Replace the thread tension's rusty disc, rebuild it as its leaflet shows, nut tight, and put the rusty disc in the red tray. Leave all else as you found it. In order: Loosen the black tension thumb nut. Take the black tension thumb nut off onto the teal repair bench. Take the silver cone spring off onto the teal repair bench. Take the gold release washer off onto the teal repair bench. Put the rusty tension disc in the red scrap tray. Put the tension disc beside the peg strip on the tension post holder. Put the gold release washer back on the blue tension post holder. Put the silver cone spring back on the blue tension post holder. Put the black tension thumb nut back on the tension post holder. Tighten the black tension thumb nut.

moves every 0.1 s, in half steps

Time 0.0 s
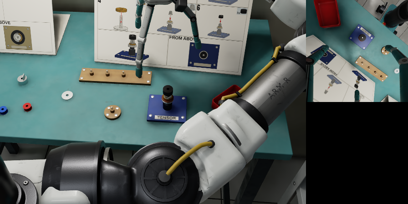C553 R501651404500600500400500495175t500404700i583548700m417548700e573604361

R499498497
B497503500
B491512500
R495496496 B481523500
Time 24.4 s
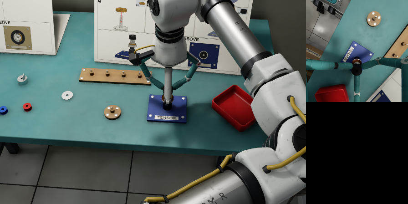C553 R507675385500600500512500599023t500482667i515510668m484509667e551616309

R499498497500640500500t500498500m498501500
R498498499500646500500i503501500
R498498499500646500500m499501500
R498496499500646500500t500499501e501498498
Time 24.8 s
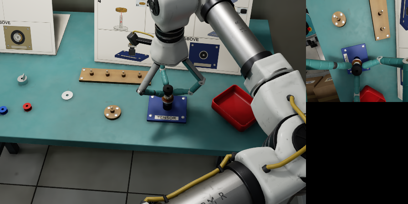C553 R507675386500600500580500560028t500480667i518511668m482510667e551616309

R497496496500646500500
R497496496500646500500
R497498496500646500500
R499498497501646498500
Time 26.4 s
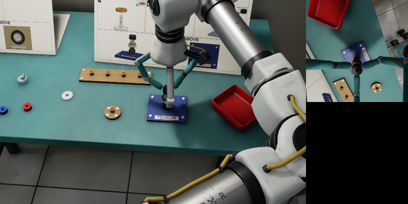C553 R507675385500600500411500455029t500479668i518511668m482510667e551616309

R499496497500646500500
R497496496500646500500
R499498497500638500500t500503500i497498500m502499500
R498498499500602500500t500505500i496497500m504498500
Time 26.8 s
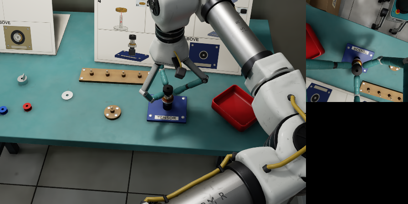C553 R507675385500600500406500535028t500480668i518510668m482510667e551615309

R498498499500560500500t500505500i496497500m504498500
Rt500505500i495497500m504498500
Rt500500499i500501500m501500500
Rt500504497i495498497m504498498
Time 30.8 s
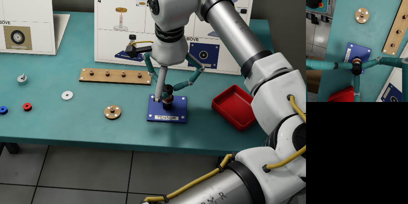C553 R507675385500600500539500592025t500481666i517509667m483509667e551616309

R496498498500646500500t500498500
R496498498500646500500t500499501e502498496
R496498498500646500500i501501500m499501500
R499498497500646500500
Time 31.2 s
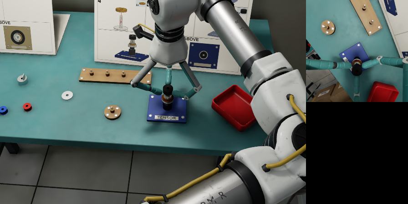C553 R507675385500600499594500533029t500479667i518510667m482510667e551616310

R499496497501646498500
R499498497501646498500
R498496499501646498500e501496498
R496496498502646501500
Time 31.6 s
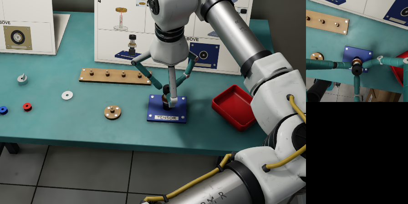C553 R507675385500600500588499453030t500479668i518511667m481511667e551616310

R497496496502646501500
R497498496500646500500
R499498497500646500500
R499498497500646500500
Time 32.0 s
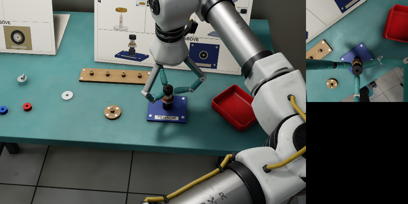C553 R507675385500600500524500403030t500479668i518511667m481511667e551616309

R499498497500646500500e501498498
R499496497500646500500
R496496498500646500500
R496498498500646500500
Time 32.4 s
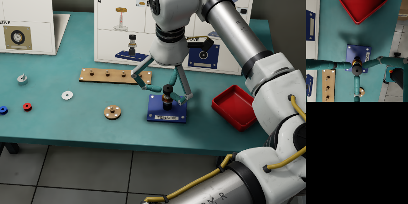C553 R507675385500600500445500417030t500479668i518511667m481511667e551615309

R496498498500646500500
R499498497500646500500e501500498
R499496497498646499500
R499496497500646500500
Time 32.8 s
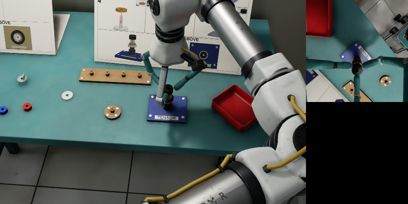C553 R507675385500600500401500485030t500479668i518511667m481511667e551615309

R497496496500646500500
R496498498500622500500t500505500i496498500m504498500
R497498496500580500500e501498498
R498498499500540500500t500505500i496498500m504498500
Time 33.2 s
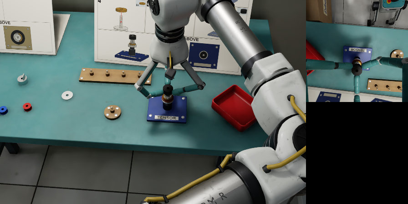C553 R507675385500600500415500553023t500482668i516509667m484509667e551616309

R498496499t500500499i496497500m504498500
Rt500502499i498499499m502499499
Rt500506496i494497496m505496496
Rt500510495i490495494m509494494
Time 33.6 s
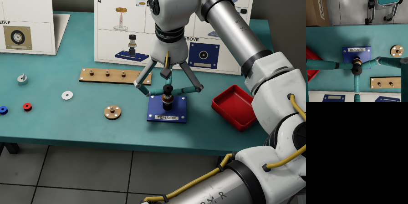C553 R507675385500600500419500558021t500483667i515508667m486508667e551615309

Rt500510494i489494493m510494494
R496496498500492500500t500509495
R496496498500454500500
R496494498500408500500
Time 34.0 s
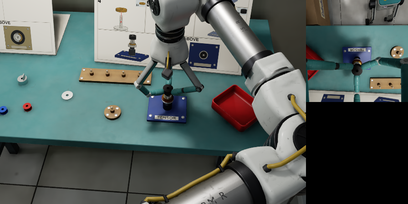C553 R507675385500600500415500553019t500484666i514509667m486508666e551615309

R496494498500374500500
R496494498500358500500e500498500
R496494498501354498500
R496494498501352498500
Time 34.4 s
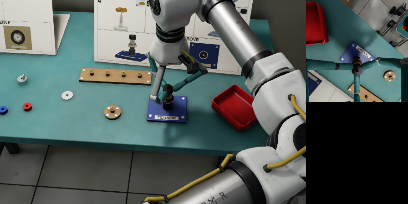C553 R507675385500600500402500481019t500484666i514509667m486508666e551615309

R496494498501352498500
R498494499500352500500
R499494497500352500500
R499494497500354500500e500498500
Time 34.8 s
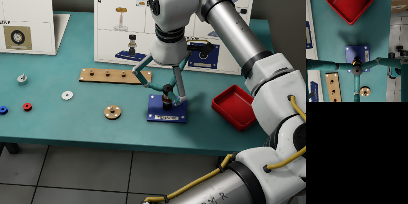C553 R507675385500600500448500414019t500484666i514509667m486508666e551616309

R497494496501354498500
R496494498501354498500
R496496498500352500500t500508496i490492493m511495494
R496494498500352500500
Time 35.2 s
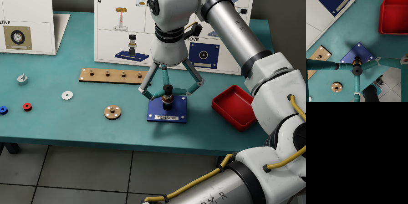C553 R507675385500600500529500404019t500485666i514509667m486508667e551616309

R499494497500352500500e501498498
R498494499500352500500
R498494499500352500500
R498494499500352500500
